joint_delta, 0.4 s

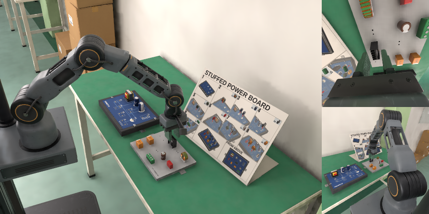R joints 19 43 85 0 51 -116, 560 -167 874, 1 0 -100, -99 -13 -1, 31. Torso joints 478. Base. Camera 132 -1048 1703, 32 75 -58, 92 -38 1

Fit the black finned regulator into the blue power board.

R500503497498498501500
